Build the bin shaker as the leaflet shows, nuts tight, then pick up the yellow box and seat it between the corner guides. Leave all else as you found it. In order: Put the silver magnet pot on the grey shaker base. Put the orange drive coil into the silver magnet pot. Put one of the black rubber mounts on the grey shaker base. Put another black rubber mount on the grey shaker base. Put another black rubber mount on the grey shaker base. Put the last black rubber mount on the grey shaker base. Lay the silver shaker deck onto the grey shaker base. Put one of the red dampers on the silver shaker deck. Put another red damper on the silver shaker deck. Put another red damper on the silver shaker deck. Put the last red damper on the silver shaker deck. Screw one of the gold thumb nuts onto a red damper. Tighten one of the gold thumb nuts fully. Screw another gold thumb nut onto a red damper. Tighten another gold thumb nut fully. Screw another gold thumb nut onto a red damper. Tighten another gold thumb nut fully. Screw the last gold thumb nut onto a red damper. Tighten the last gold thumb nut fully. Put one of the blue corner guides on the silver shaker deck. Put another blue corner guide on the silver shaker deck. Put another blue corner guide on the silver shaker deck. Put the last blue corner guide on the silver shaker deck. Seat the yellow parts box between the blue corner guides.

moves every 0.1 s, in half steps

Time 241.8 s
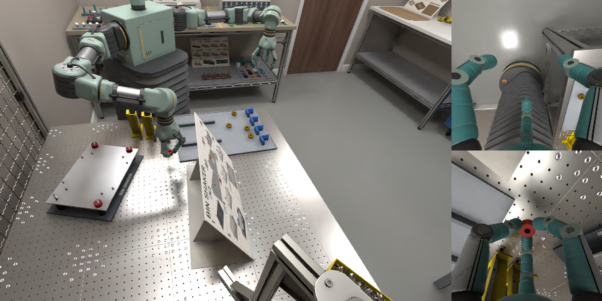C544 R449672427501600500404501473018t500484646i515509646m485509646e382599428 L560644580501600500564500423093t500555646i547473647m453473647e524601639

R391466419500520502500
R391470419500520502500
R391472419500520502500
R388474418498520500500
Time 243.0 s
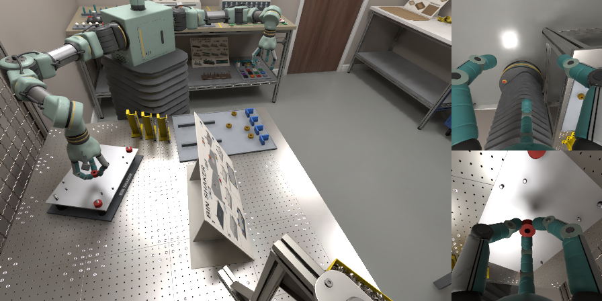C544 R394661386500600500400500508018t500484646i515509646m485509646e342597433 L560644579501600500564500423093t500555646i547473647m453473647e524601639

R389486420498520500500
R391488421500518500500
R395490422500518500500
R413492437500516502500
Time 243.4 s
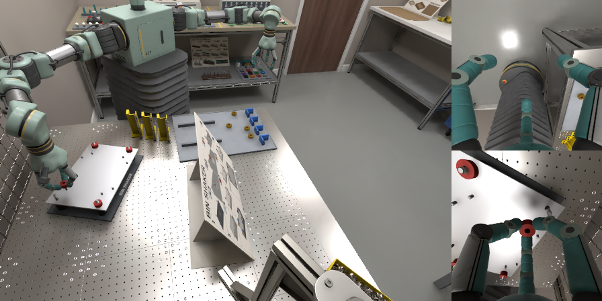C544 R376660373501600501402501518018t500484646i515509646m485509646e340598434 L559644579501600500564500423093t500555646i547473647m453473647e524601639

R434494454498512502500
R462496475
R482496489
hold
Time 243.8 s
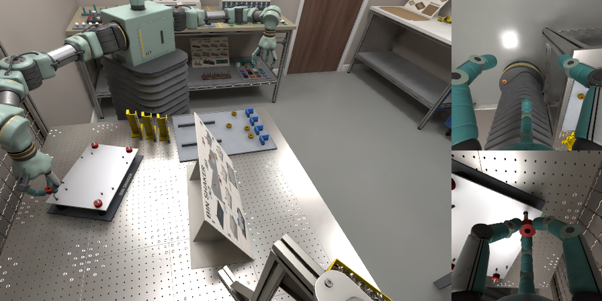C544 R369660368500600500403500522018t500484646i515509646m485509646e342598433 L559644579501600500564500423093t500555646i547473647m453473647e524601639

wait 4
R501496504
hold
hold
hold
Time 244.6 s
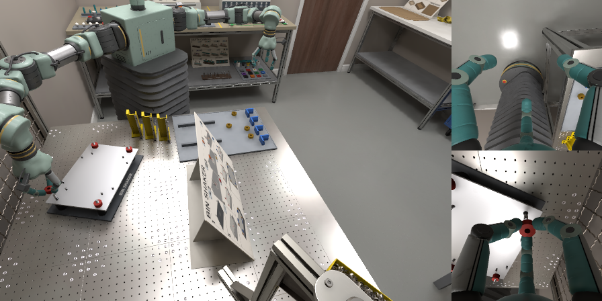C544 R369660368500600500403500522018t500484646i515509646m485509646e341598433 L559644579501600500564500423093t500555646i547473647m453473647e524601639

R501508504499500496500
R503516506497500494500
R503522506
R501518504
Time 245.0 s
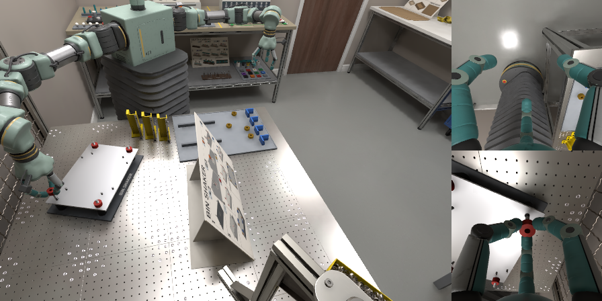C544 R370663369502600499403502522018t500484646i515509646m485509646e340599434 L559644579501600500564500423093t500555646i547473647m453473647e524601639

R500514502
R500512502
R500520502
R501528504
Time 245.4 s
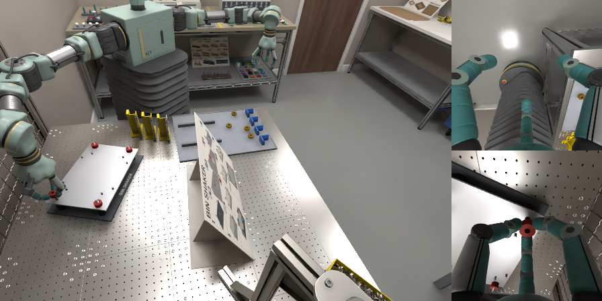C544 R370666369502600499403502522018t500484646i515509646m485509646e340600434 L560644579501600500564500423093t500555646i547473647m453473647e524601639

R498530502
R498526502
R500514502
hold
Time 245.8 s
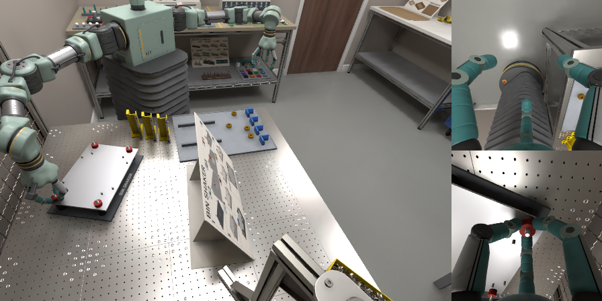C544 R370670369502600499403502522018t500484646i515509646m485509646e341601434 L559644579501600500564500423093t500555646i547473647m453473647e524601639

hold
hold
R498498502t500509496i487494494m513493494
Rt500503499i496498498m504498498
Rt500499500i501500500m499500500
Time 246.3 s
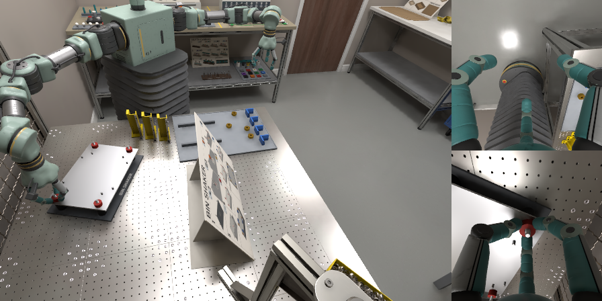C544 R370671369502600499403502522019t500484647i516509646m485509646e341601434 L559644579501600500564500423093t500555646i547473647m453473647e524601639

Rt500498500i502501500m498501500
Rt500497500i502501500m498501500
Rt500496500i503502500m497502500
Rt500495500i504502500m496502500
Ri502501500
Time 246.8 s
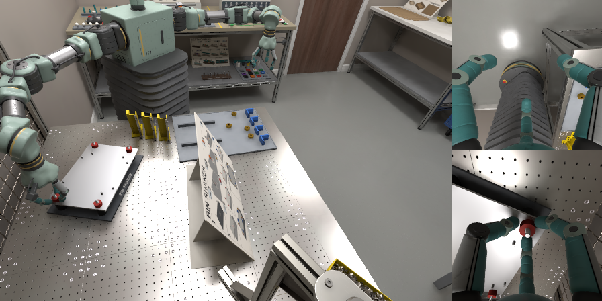C544 R370671369502600499403502522028t500479647i520511646m481511647e341601434 L559644579501600500564500423093t500555646i547473647m453473647e524601639

hold
Rt500499500
R501492504
R501472504
R506446509e500478502
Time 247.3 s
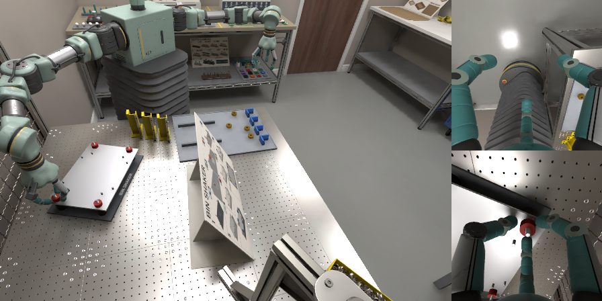C544 R370670369502600499403502522031t500476647i521512646m479512647e340601434 L559644579501600500564500423093t500555646i547473647m453473647e524601639

R524420528500498500500
R547408552500496500500t500497500i503502500m497501500
R569412574500492500500
R582424588500492500500
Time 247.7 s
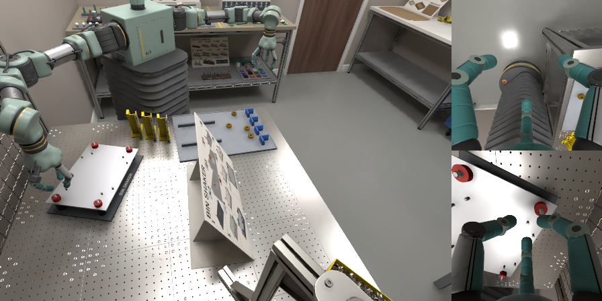C544 R377657375502600498402502520036t500474647i522513646m477513647e337597435 L559644579501600500564500423093t500555646i547473647m453473647e524601639

R592438596500490502500t500499500
R595450600502490502500
R597458603502490502500
R599464603502490500500
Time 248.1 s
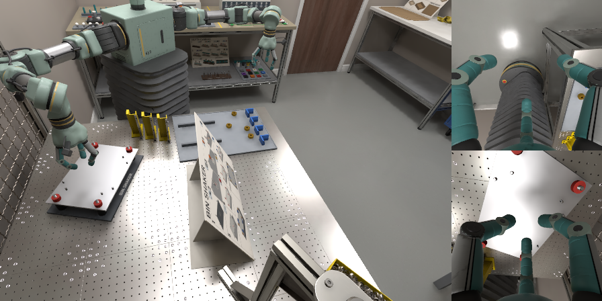C544 R391648388501600498401502515038t500473647i524514646m477513647e337595435 L560644579501600500564500423093t500555646i547473647m453473647e524601639

R600468605502490500500
R600472605502490500500e552476484
R600476605502490500500e556470485
R600480605500490500500
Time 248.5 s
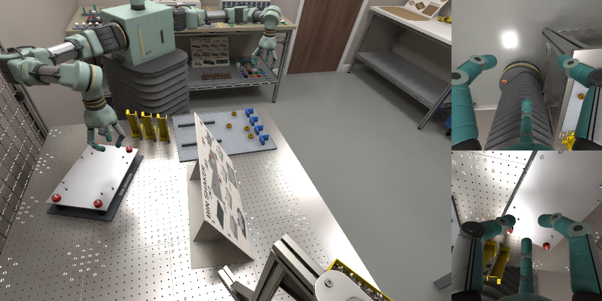C544 R408644405501600499400501510038t500473647i524514646m476513647e344592433 L560644579501600500564500423093t500555646i547473647m453473647e524601639

R600482605500490500500
R600484607502490500500
R600488607502490500500
R600490607502490500500
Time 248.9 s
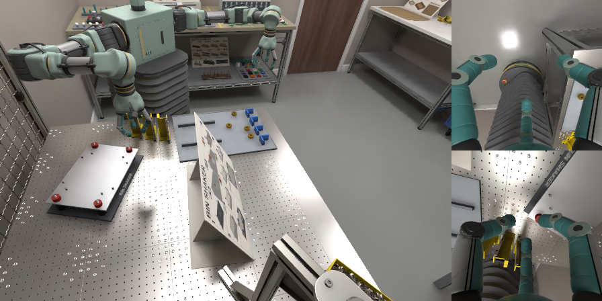C544 R427641424501600499400501503038t500473647i524514646m476513647e357587430 L560644579501600500564500423093t500555646i547473647m453473647e524601639

R602492605502490500500
R602494605502490498500
R600496605502490498500
R600500605500490500500
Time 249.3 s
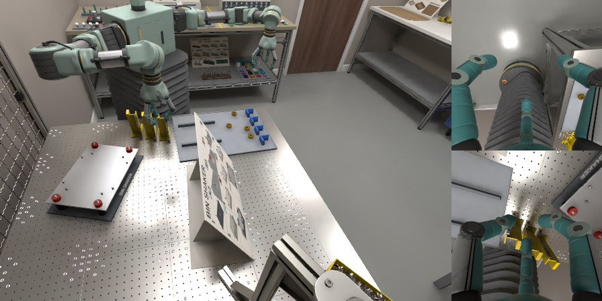C544 R443640439501600499400501498038t500473647i524514646m476513647e375585429 L560644579501600500564500423093t500555646i547473647m453473647e524601639

R600502605500490500500
R600504605500490500500
R600508605502490500500
R600510605502490498500
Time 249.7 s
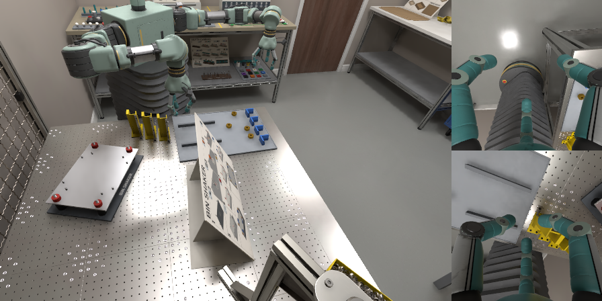C544 R462641458500600499400500492038t500473647i524514646m476513647e397584432 L560644580501600500564500423093t500555646i547473647m453473647e524601639

R600514605502490498500
R599516603500490498500
R599520603500490500500
R599522603500490500500
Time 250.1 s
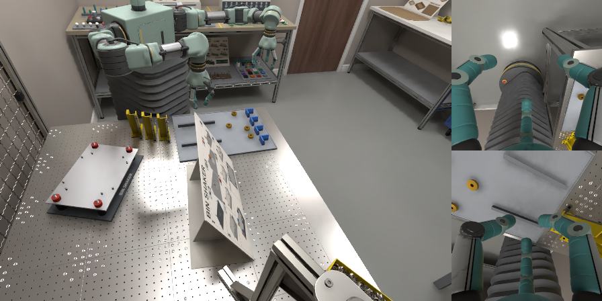C544 R480644475500600499401500486038t500473647i524514646m476513647e418585441 L560644580501600500564500423093t500555646i547473647m453473647e524601639

R597528601502490500500
R595532600502490498500
R592542598502490498500
R592548598500490498500
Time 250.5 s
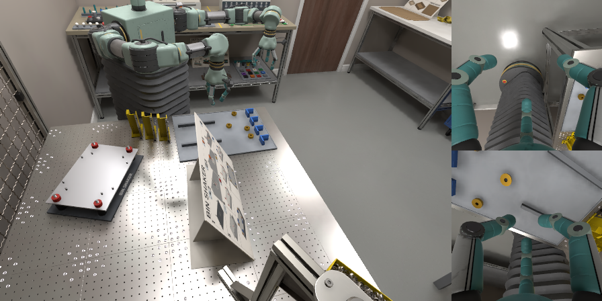C544 R497649492500600500402500480038t500473647i524514646m476513647e437588454 L560644580501600500564500423093t500555646i547473647m453473647e524601639

R590558595500492498500
R585570590500492498500
R574586577500492498500
R559596564500492498500
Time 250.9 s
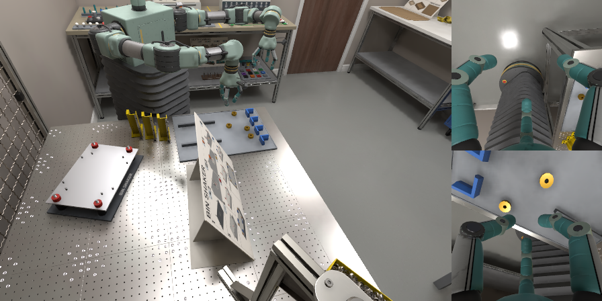C544 R512661507500600500403500476038t500473647i524514646m476513647e451596471 L560644580501600500564500423093t500555646i547473647m453473647e524601639

R539590541
R521574522
R506546509
hold
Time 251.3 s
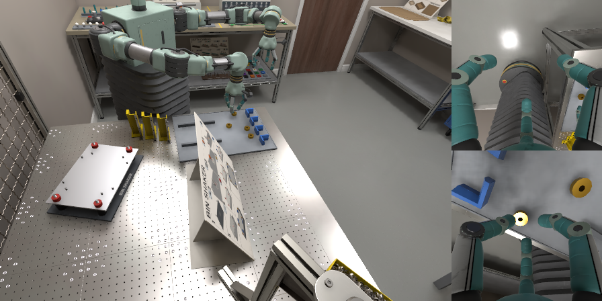C544 R518675512500600500404500473038t500473647i524514646m476513647e456605479 L560644580501600500564500423093t500555646i547473647m453473647e524601639

hold
hold
hold
R498498498
hold
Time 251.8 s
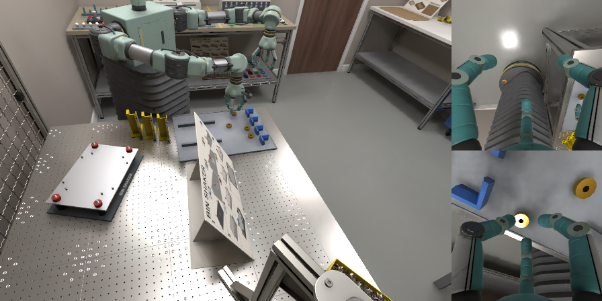C544 R518675512501600500404500473038t500473647i524514646m476513647e456605479 L560644580501600500564500423093t500555646i547473647m453473647e524601639

B500500502
B500500508
B499499512
B499499509
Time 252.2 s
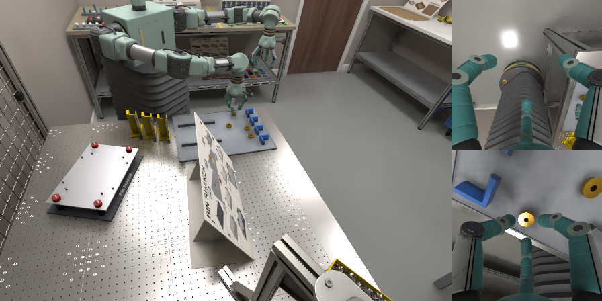C544 R519676515500600500404500471038t500473647i524514646m476513647e458606480 L559644583500600500566500425093t500555646i547473647m453473647e523601641

hold
hold
hold
hold
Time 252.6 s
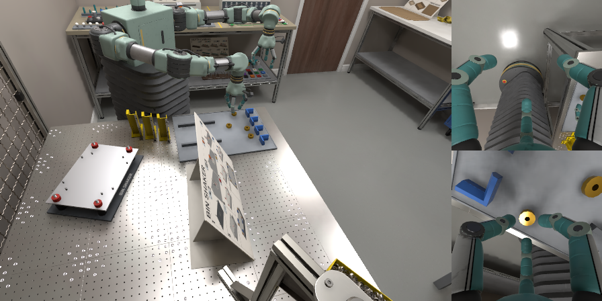C544 R519676515500600500404500471038t500473647i524514646m476513647e458606480 L559644583501600500566500425093t500555646i547473647m453473647e522601642

hold
hold
R497514496
R499530494
